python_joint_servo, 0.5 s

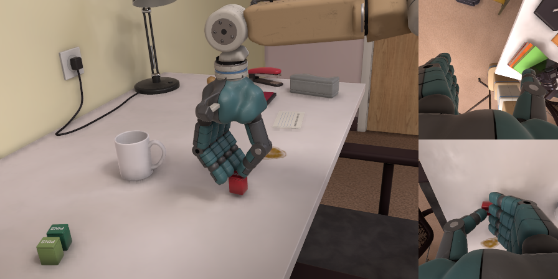R joints 5 48 77 48 -86 14, 406 -576 68, 0 -1 -100, 93 -37 0, 3, tips 0 -17 180, 43 12 183, 14 12 183, -14 12 183, -43 12 183. L joints 54 16 64 18 -115 99, 652 242 284, 0 0 -100, 0 -100 0, 156, tips 0 97 180, 43 -93 183, 14 -93 183, -14 -93 183, -43 -93 183. Torso joints 619. Camera 331 177 461, 15 -90 -41, -99 -13 -7
right.servo_j([0.096, 0.838, 1.346, 0.829, -1.502, 0.240])
right.gripper.move(0.003)
right.move_thumb(0.000, -0.017, 0.180)
right.move_index(0.043, 0.012, 0.183)
right.move_middle(0.014, 0.012, 0.183)
right.move_ring(-0.014, 0.012, 0.183)
right.move_little(-0.043, 0.012, 0.183)
left.servo_j([0.936, 0.272, 1.111, 0.313, -2.013, 1.735])
left.gripper.move(0.156)
left.move_thumb(0.000, 0.097, 0.180)
left.move_index(0.043, -0.093, 0.183)
left.move_middle(0.014, -0.093, 0.183)
left.move_ring(-0.014, -0.093, 0.183)
left.move_little(-0.043, -0.093, 0.183)
torso.move(0.619)

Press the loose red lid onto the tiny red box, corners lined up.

right.servo_j([0.100, 0.828, 1.330, 0.820, -1.494, 0.231])
right.gripper.move(0.000)
right.move_thumb(0.000, -0.003, 0.174)
right.move_index(0.043, 0.007, 0.181)
right.move_middle(0.014, 0.007, 0.181)
right.move_ring(-0.014, 0.007, 0.181)
right.move_little(-0.043, 0.007, 0.181)
left.servo_j([0.937, 0.271, 1.109, 0.313, -2.012, 1.735])
